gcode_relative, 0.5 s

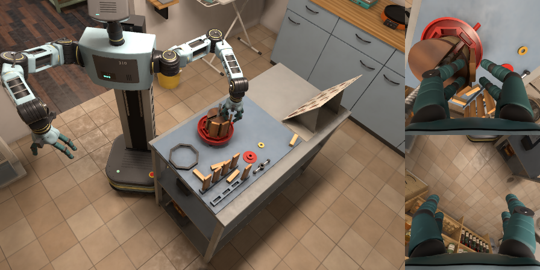R 554 -133 341, 0 0 -100, 0 100 0, 112, tips 19 -66 131, 19 66 131, -19 66 131, -19 -66 131. L 160 563 184, -1 0 -100, 20 98 0, 26, tips 19 21 131, 19 -21 131, -19 -22 131, -19 21 131. Base. Camera 1123 371 1285, -60 4 -80, -6 99 9

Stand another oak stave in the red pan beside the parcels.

T1 G91 G1 X-0.4 Y-0.5 Z0.1
T2 G91 G1 X44.3 Y19.5 Z28.7 A0.0 B0.0 C-5.2 S26.1
